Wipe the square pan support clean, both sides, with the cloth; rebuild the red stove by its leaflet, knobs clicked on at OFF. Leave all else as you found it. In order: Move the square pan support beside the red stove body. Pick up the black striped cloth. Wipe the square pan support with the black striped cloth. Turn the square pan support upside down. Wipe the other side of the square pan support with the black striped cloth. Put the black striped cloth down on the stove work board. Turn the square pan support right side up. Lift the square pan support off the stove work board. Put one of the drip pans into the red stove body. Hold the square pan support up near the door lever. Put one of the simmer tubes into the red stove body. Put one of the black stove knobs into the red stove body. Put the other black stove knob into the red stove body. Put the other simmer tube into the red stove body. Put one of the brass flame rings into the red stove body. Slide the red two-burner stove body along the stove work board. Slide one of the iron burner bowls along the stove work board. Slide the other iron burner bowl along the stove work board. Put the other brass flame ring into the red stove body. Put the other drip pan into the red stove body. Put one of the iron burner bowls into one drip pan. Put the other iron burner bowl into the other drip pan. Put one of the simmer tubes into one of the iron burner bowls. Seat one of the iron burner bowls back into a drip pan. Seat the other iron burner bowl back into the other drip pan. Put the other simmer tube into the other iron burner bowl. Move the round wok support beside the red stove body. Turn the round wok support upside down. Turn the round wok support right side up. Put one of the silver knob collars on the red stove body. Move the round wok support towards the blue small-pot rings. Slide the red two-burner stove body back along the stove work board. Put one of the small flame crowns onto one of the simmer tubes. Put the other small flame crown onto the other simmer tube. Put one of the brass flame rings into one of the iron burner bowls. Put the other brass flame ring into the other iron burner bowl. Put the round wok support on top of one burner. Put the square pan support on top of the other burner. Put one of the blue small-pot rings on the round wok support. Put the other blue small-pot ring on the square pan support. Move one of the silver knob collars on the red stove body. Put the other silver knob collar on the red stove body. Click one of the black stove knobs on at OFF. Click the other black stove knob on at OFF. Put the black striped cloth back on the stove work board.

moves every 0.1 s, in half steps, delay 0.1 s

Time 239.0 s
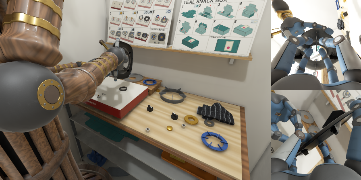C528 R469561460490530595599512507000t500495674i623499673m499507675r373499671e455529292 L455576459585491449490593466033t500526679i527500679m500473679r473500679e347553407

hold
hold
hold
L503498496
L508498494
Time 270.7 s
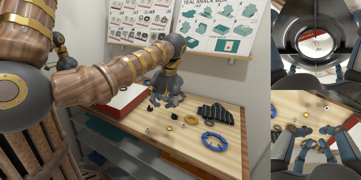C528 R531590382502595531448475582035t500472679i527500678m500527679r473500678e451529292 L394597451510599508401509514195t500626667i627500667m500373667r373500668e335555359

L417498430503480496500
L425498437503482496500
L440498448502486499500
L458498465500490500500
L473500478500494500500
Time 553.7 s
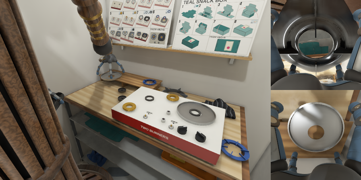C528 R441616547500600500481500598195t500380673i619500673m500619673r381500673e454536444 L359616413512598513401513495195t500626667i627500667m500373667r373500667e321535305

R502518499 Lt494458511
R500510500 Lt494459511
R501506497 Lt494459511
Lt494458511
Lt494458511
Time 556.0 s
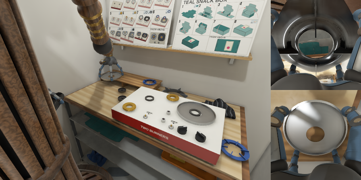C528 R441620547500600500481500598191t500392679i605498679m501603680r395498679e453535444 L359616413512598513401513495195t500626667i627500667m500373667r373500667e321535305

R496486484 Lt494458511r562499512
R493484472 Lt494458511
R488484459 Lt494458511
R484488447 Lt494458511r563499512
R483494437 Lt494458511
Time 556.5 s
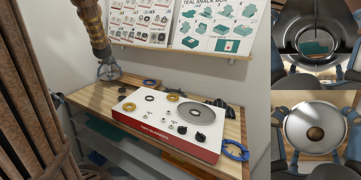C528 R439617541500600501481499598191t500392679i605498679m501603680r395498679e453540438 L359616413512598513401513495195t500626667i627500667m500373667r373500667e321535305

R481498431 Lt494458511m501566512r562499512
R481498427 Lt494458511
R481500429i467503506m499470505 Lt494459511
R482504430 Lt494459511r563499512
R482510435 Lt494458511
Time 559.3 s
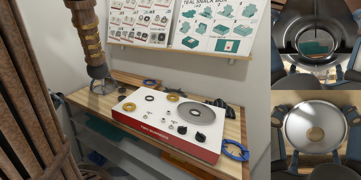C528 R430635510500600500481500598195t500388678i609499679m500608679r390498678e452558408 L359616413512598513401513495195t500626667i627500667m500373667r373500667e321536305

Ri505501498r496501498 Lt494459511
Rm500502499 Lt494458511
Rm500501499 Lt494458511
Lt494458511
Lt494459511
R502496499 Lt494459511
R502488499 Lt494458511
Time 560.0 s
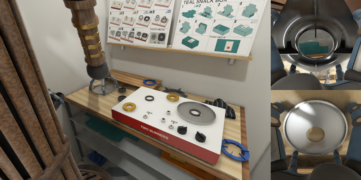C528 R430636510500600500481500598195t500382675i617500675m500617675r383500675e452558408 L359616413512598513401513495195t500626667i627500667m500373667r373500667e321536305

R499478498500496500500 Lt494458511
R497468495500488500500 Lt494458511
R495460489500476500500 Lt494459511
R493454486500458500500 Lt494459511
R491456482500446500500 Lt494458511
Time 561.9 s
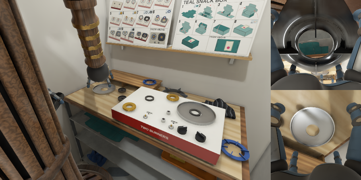C528 R426619505500600500428500569195t500384676i616500676m500616676r384500676e453560405 L359616413512598513401513495195t500626667i627500667m500373667r373500667e321536305

Lt494458511
Lt494459511
Lt494459511
Lt494458511i434500513
Rt500504500i496500500m500495500r505500500 Lt494458511
R499494498501496497500t500505500i495500500m500494500r506500500 Lt494458511
R498490496504488494500i495500500m500494500r505500500 Lt494458511
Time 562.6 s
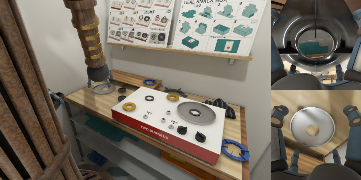C528 R426619505500600500428500569195t500392679i609500679m500608679r392500679e453560405 L359616413512598513401513495195t500626667i627500667m500373667r373500667e321536305

R497482495507480487500t500503500i495500500m500495500r505500500 Lt494458511
R495476491511474481500t500503500i495500500m500496500r504500500 Lt494458511
R495472489513466478500t500503500 Lt494458511
R495470489514460475500t500501500i499500500m500498500r501500500 Lt494458511
R495466489515460472500t500506502i489500502m500488502r512500502 Lt494458511
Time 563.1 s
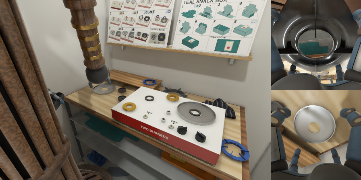C528 R426614504512599509415506553182t500398679i600500679m500600679r400500679e452561401 L359616413512598513401513495195t500626667i627500667m500373667r373500667e321536305

R495468489515460472500t500501500i500501500m500501500r500501500 Lt494458511
R495468489517458471500m500503500r498500500 Lt494458511i434499513
R496468488517458471500i505500499 Lt494458511
R496468488515460472500 Lt494459511
R497470490516462474500 Lt494459511
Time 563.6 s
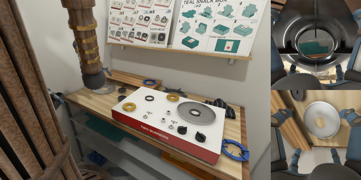C528 R425605503529590531405525518179t500400679i599500679m500599679r401500679e451564390 L359616413512598513401513495195t500626667i627500667m500373667r373500667e321536305

R497474490513466478500 Lt494458511
R498478492511474481500 Lt494458511
R500484496509482487500 Lt494458511
R500492496505490493500 Lt494459511
R502496495503496496500 Lt494459511
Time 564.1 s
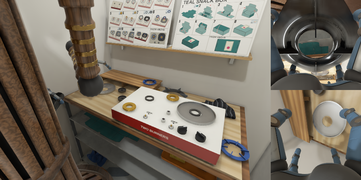C528 R424598502534580549409542494180t500400679i599500679m500599679r401500679e450566379 L359616413512598513401513495195t500626667i627500667m500373667r373500667e321536305

R501498497 Lt494458511
Lt494458511
Lt494458511
R501500497 L499498498t494459511
R501510497e500510500 L501508497t494459511e500510500
R501524497e501526502 L501524497t494458511e500526500
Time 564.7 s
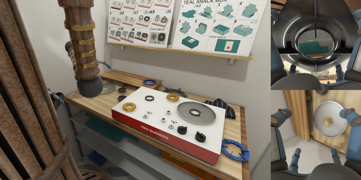C528 R424598501535579551410544493180t500400679i599500679m500599679r401500679e450566377 L358616413512598513401513495195t500626667i627500667m500373667r373500667e321536305

R501540497e500538500 L501538497t494458511e500540500
R502550499e499542498 L500548500t494459511e498542501
R499548498e499542498 L502546499t494459511e498542501
R502542499e500542500 L501540497t494458511e500540500
R501538497e500542500 L501536497t494458511e502540499
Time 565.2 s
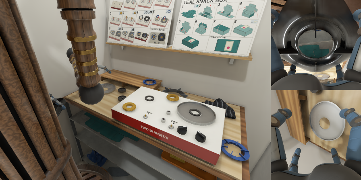C528 R424609501535579551410544493180t500400679i599500679m500599679r401500679e450575377 L359627413512598513401513495195t500626667i627500667m500373667r373500667e321545306

R501538497e500542500 L501536497t494459511e500540500
R501538497e500542500 L501536497t494459511e500540500
R502540499e500542500 L501538497t494458511e500542500
R502534499e501542502 L500532500t494458511e500542500
R501520497e500534504 L500518500t494459511e500532500
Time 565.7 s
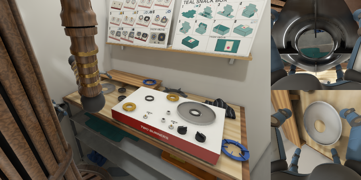C528 R424620501535579551410544493180t500400679i599500679m500599679r401500679e450587377 L359638413512598513401513495195t500626667i627500667m500373667r373500667e321557305

Lt494459511
R499498498 Lt494458511
Lt494458511
L501500497t494459511
Lt494459511
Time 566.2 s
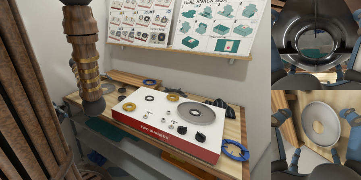C528 R424623501535579551410544493180t500400679i599500679m500599679r401500679e450591378 L358641413512598513401513495195t500626667i627500667m500373667r373500667e321561305

R502500499 Lt494458511
R503502501502500499500 Lt494458511
R507502505505500497500 Lt494459511
R511502512509500495500 Lt494459511
R517500520512500492500 Lt494459511
R521498528515500490500 Lt494458511
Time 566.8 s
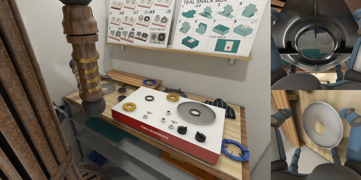C528 R426623503536576554411546495180t500400679i599500679m500599679r401500679e450591377 L358641413512598513401513495195t500626667i627500667m500373667r373500667e321561305

R524496535520500487500 Lt494458511
R527494536522498486500 Lt494459511
R528494537522498486500 Lt494459511
R528494537523500484500m500499500 Lt494459511
R527494536523502484500 Lt494458511
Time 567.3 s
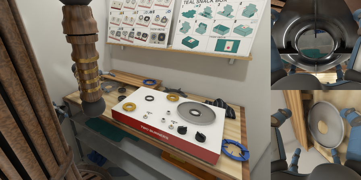C528 R432622513543562565417555503181t500400679i600500679m500600679r401500679e451591376 L358641413512598513401513495195t500626667i627500667m500373667r373500667e321561305

R527496536524500485500 Lt494458511
R527496536524500485500 Lt494459511
R526496534523500484500 Lt494459511m500566512
R524496533521500485500 Lt494459511
R521498528520498487500 Lt494458511
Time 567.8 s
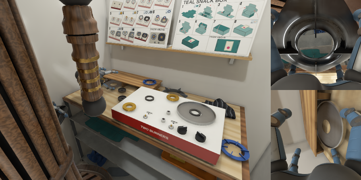C528 R440620524551540576426565516180t500400679i600500679m500600679r401500679e451591378 L358641413512598513401513495195t500626667i627500667m500373667r373500667e321561305

R515498521516498492500 Lt494458511r562499512
R511500512511500495500 Lt494459511
R505498506 Lt494459511
R503498501502500499500 Lt494458511r563499512
Lt494458511
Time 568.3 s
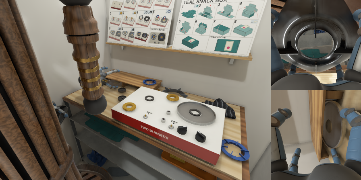C528 R443619529554527580431568524180t500400679i600500679m500600679r401500679e451591380 L359641413512598513401513495195t500626667i627500667m500373667r373500667e321561305

Lt494459511
Lt494459511r562499512
R502498499502500499500 Lt494458511
R505498504504500498500 Lt494458511
R511498512504500495500 Lt494459511r563499512
R516498519508500494500 Lt494459511
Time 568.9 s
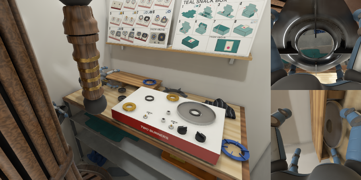C528 R444619530554525580432568525180t500400679i600500679m500600679r401500679e451590380 L359641413512598513401513495195t500626667i627500667m500373667r373500667e321561305

R519498524511500495500 Lt494458511
R519500524509500495500 Lt494458511r562499512
R518498522506500495500m501500500 Lt494458511
R517498520504500495500 Lt494459511
R514498520504500498500 Lt494459511
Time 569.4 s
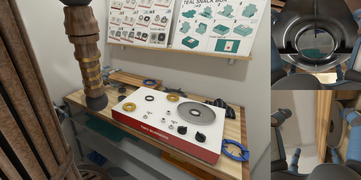C528 R449619537555516582435570530181t500400679i600500679m500600679r401500679e452590385 L359641413512598513401513495195t500626667i627500667m500373667r373500667e321561305

R514498518i499501500 Lt494458511
R515498517504500498500 Lt494458511
R516498519 Lt494458511
R513500516 Lt494459511
R510500511502500499500m500499500 Lt494459511
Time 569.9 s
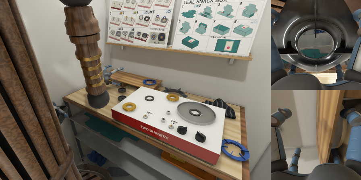C528 R453619543556513582436570532181t500400679i600500679m500600679r401500679e453589390 L359641413512598513401513495195t500626667i627500667m500373667r373500667e321561305

Lt494458511
R503498501 Lt494458511
Lt494458511
Lt494459511
Lt494459511
R501498497 Lt494458511
R499496494 Lt494458511
R496494493502500499500 Lt494458511
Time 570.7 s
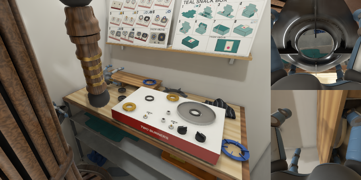C528 R453619544556513582437570532180t500400679i600500679m500600679r401500679e453589392 L359641413512598513401513495195t500626667i627500667m500373667r373500667e321561305

R491492491505502497500 Lt494459511
R489490492507504496500i500499500 Lt494459511
R490486494509508495500 Lt494458511
R489484497508508494500 Lt494458511
R490488498506506495500 Lt494458511
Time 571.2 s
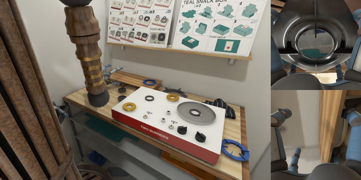C528 R452616542558507581439570537180t500400679i600500679m500600679r401500679e452588393 L359641413512598513401513495195t500626667i627500667m500373667r373500667e321561305

R497492499505504497500 Lt494459511
R501494502504504498500 Lt494459511
R505500506504504498500 Lt494458511
R508502512503504496500 Lt494458511
R511502517504504495500 Lt494458511
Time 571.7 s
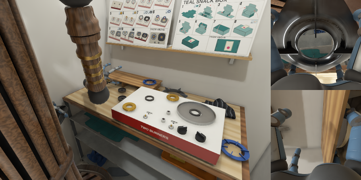C528 R451615543562502578444570543180t500400679i600500679m500600679r401500679e452587398 L359641413512598513401513495195t500626667i627500667m500373667r373500667e321561305

R511500517505504497500 Lt494459511
R510500515504504498500 Lt494459511
R507498510503504496500 Lt494458511
R505498504 Lt494458511
R503502501 Lt494458511
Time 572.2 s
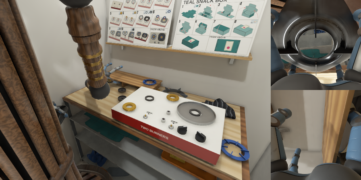C528 R453615547565496576448571548180t500400679i600500679m500599679r401500679e451584405 L359641413512598513401513495195t500626667i627500667m500373667r373500667e321561305

R501504497 Lt494459511
R501506497 Lt494459511
R499508498499500503500 Lt494458511
R500508500 Lt494458511
Ri501501500m500502500 Lt494458511
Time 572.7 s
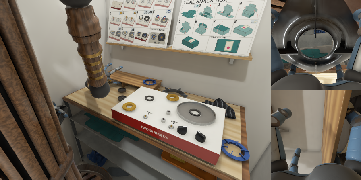C528 R453616548565497576448571548179t500400679i599499679m500598679r401500679e451584406 L359641413512598513401513495195t500626667i627500667m500373667r373500667e321560305

Ri501503499 Lt494459511
Ri502504499m502504499 Lt494459511
Rm502504499 Lt494458511
Ri503505500m503505499 Lt494458511
R503504496 Lt494458511
Ri503505499m503506498 Lt494459511
R501508497i504505499m504506498 Lt494459511
R500510500i504506499 Lt494458511
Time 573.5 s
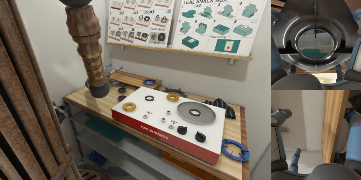C528 R453617548565497576448571548178t500400679i598498679m498598679r401500679e451584406 L358641413512598513401513495195t500626667i627500667m500373667r373500667e321561305

R498510501i505507499 Lt494458511
R495510503m505508498 Lt494458511
R491510505 Lt494459511
R490508507i505509498m506510497 Lt494459511
R490508507i505510498m506511497 Lt494458511
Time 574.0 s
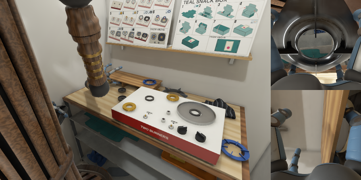C528 R452617548565497576448571548176t500400679i599497679m499596680r401500679e450583408 L359641413512598513401513495195t500626667i627500667m500373667r373500667e321561305

R489508505i505510498 Lt494458511
R490510503i505511498m505513496 Lt494458511
R492510502m504514496 Lt494459511r563500512
R494510501499498503500i506511498 Lt494459511
R496510497500496504500i506512498m504516495 Lt494458511
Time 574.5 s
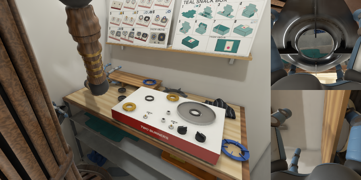C528 R450617550566497575449572548176t500400679i599498679m500595680r401500679e449582411 L359641413512598513401513495195t500626667i627500667m500373667r373500667e321561305

R498510492500492504500i506511498 Lt494458511r562499512
R498512487500488504500m504517495 Lt494458511i433499513
R499512480500484504500i507510498m505517495 Lt494458511
R499512476498480505500 Lt494459511
R497512472497478504500m505516494 Lt494459511
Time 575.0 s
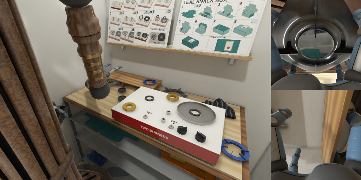C528 R451616548560497580445571543179t500400679i598501679m500598680r401500679e451585405 L358641413512598513401513495195t500626667i627500667m500373667r373500667e321561305

R497512472497476504500i508509497m505517494 Lt494458511
R498514474496476506500i508508497 Lt494458511
R498514474496476506500 Lt494458511
R498514474496476505500i509507497 Lt494459511
R497514472495478503500i510506497 Lt494459511
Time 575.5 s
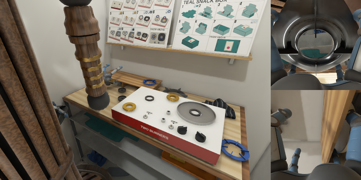C528 R450616543544500590437571531180t500400679i597502680m499600679r401500679e454589387 L358641413512598513401513495195t500626667i627500667m500373667r373500667e321561305

R494514471495480503500i511505497 Lt494458511
R489514470495482503500i512505497 Lt494458511
R486514469495484503500i512504496 Lt494458511
R486514469495486503500 Lt494458511
R485514470493486504500i512504496 Lt494458511
